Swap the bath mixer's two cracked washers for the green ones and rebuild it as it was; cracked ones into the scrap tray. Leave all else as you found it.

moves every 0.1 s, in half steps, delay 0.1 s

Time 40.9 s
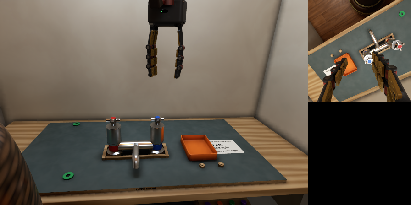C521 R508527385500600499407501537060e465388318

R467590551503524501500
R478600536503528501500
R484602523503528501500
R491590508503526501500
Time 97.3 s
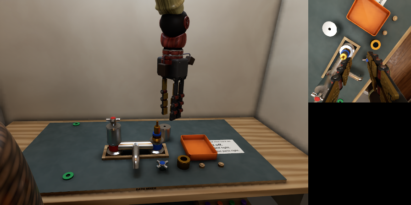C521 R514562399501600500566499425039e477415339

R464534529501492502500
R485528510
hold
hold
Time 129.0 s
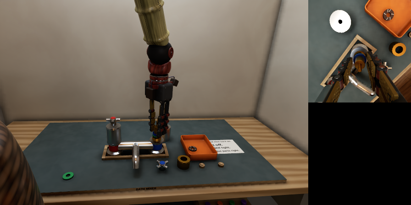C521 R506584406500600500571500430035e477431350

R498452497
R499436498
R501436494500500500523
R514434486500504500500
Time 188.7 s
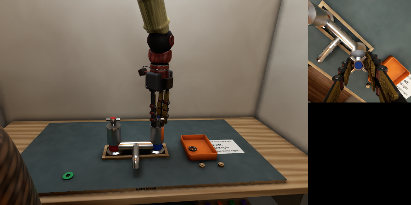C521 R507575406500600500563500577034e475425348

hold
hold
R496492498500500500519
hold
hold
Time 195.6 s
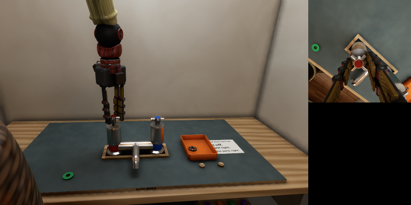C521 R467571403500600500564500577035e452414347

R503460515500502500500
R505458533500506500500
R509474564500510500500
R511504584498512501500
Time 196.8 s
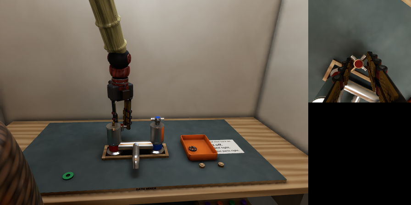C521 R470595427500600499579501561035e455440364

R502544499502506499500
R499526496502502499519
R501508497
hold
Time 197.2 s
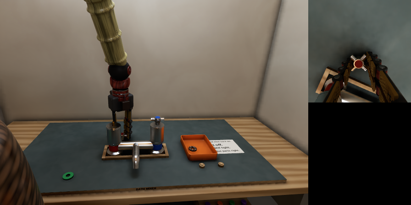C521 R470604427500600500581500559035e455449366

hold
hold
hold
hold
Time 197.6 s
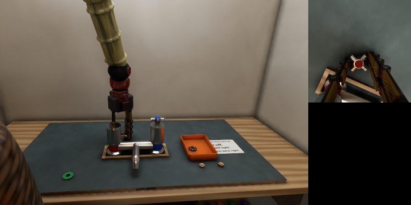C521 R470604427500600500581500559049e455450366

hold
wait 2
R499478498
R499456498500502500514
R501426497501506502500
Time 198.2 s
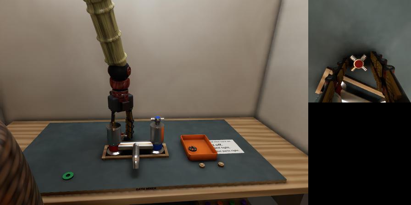C521 R470603427500600500581500559054e455449366

R500412493500510500500
R501398490500512500500
R497394485498512501500
R498394475498514501500
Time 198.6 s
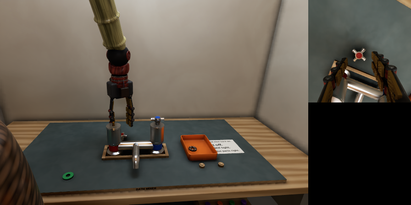C521 R470587426500600501584499554063e454435362

R496400464498516501500
R494412444498516501500
R490428427498516501500
R489458411498516501500
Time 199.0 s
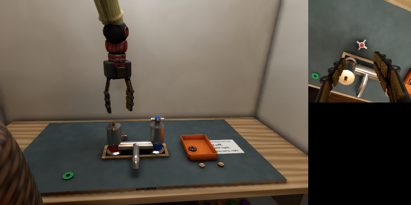C521 R469568420500600501589500545068e453418352

R490488413498514501500
R492522431497512499500
R496536462497508499500
R499530484
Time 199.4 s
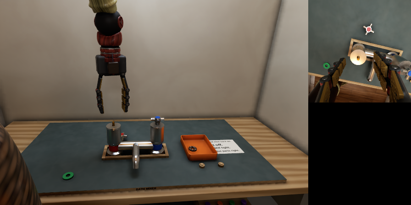C521 R467564404500600501593500536068e451410344

R499510496500502500500
hold
hold
hold
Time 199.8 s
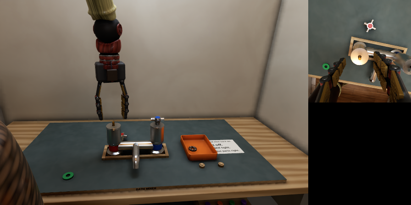C521 R466568402500600500594500534068e452412345

hold
R502518499
R503540501
R502556496
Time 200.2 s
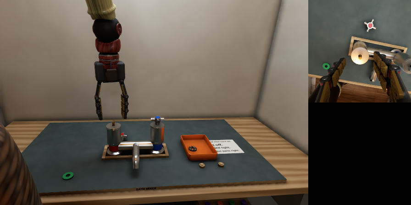C521 R466569402500600500594500534068e452412346

R501556497
R501550497
R501540497
R501522497
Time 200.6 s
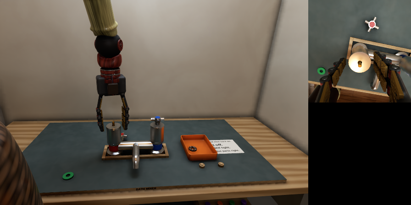C521 R467581402500600500594500534068e453421351

hold
hold
R501496497500500500460
R501498497500500500460
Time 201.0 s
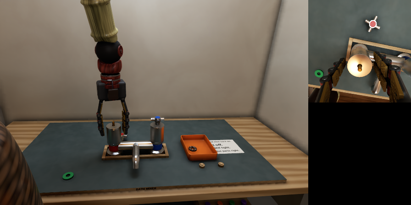C521 R467584402500600500594500534068e454423352

R499498498500500500460
hold
R501496497500500500460
R501496497500500500460
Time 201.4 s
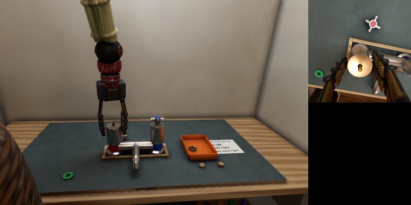C521 R466584402500600500594500534055e453423352

R502496499500500500490
R502496499501500502490
R501496497501500502490
hold
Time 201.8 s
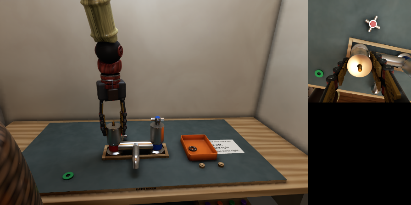C521 R467584402500600500594500534051e454423352

hold
hold
hold
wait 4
R500476500
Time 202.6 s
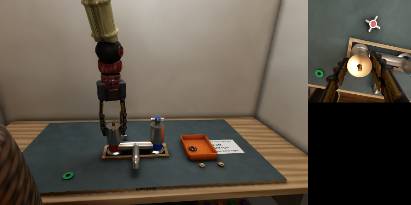C521 R467584402500600500594500534051e454423352

R500454500
R500436500
R499434496
R501432497
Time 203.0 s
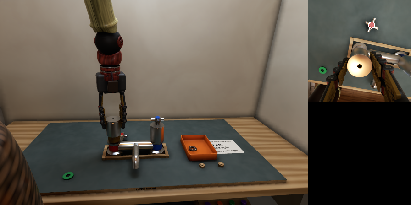C521 R467576402500600500594500534051e453418349

R502432496
R502430484497506499500
R502430467498510501500
R501452437500514500500
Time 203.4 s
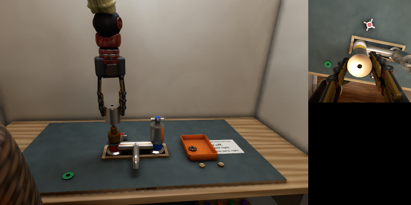C521 R467562400500600500595500531051e451409343

R503488411500516500500
R502536405500518500500
R503568421498518501500
R503594443497516499500
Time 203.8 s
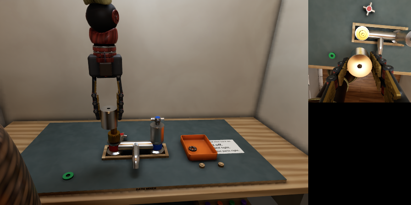C521 R467563384500600501598500520051e452402334

R503604462499514498500
R501608476500512500500
R501602483500512500500e523582557
R499586488502510499500e516574549
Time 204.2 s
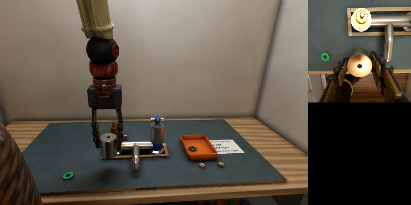C521 R467587377499600499600501510051e457419345

R500566493502508499500e512560540
R499542496
R499522498502502499514
R500510500
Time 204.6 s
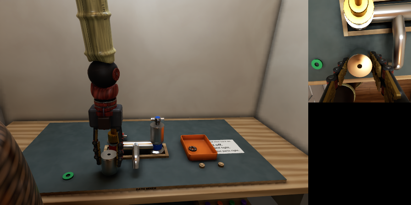C521 R467597377500600499600500506051e459427350

hold
hold
hold
hold
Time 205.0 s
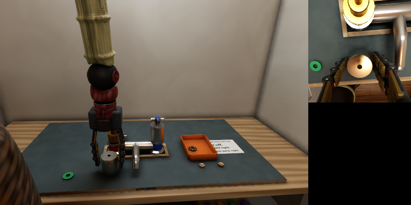C521 R467598377500600500600500506065e459428351

hold
hold
R501466497
R501434497501500502493
R501408502501504502500
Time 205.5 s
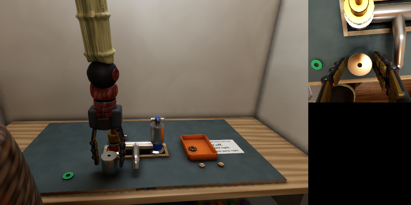C521 R467595377500600500600500506065e459427350

R499402503500508500500
R499394517500510500500
R499392532498508501500
R498402554498506501500
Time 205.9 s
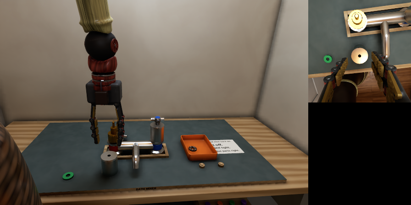C521 R467573380500600501600500501058e455408339

R498420573498506501500
R498454590
R498486595500504500500
R497520572500504500500
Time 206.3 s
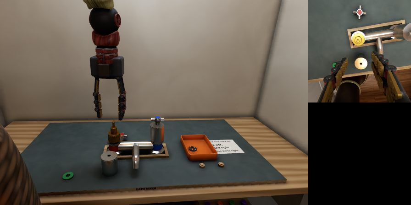C521 R467563394500600500600500498058e452404339

R499534542500504500500
R499526513
R500506500503502501500
hold
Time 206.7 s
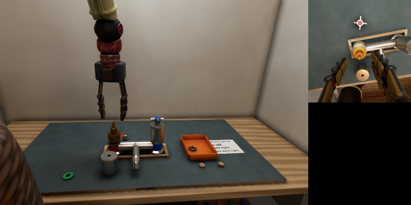C521 R467568402500600499600500496058e452411346

hold
R502498499
hold
hold
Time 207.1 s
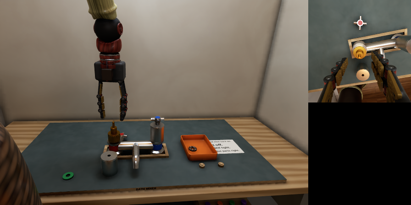C521 R467568402500600500600500495058e452411346

R502498499
hold
hold
hold
R499524498
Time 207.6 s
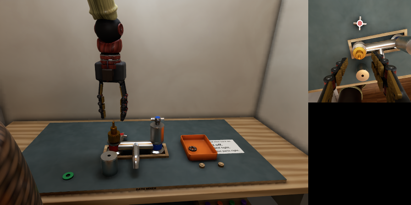C521 R467568402500600500600500495058e452411346

R498552497
R497574495
R499574498
R499570496
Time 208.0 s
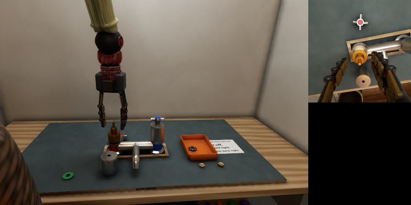C521 R467579402500600500600500495058e453418350

R501560497
R501534497
hold
hold
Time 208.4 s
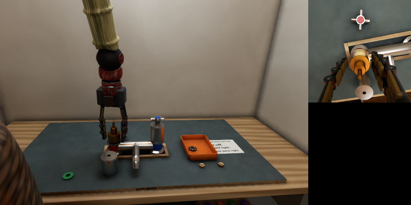C521 R467590402500600500600500495058e455427355

R499496496500500500460
R501498497500500500460
R502498499500500500460
hold
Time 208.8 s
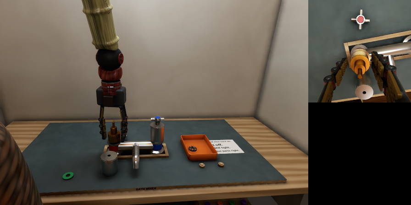C521 R467589402500600500600500495058e455427355

R501496497500500500460
R501496497500500500460
R501496497502500499460
R501496497500500500490
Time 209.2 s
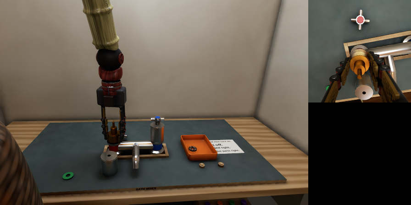C521 R467590402500600500600500495042e455427355

R501496497500500500490
R501496497500500500490
hold
hold
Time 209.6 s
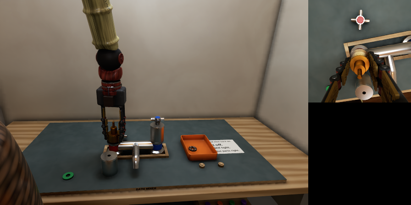C521 R467589402500600500600500495042e455427355

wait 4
R498494494
hold
hold
hold
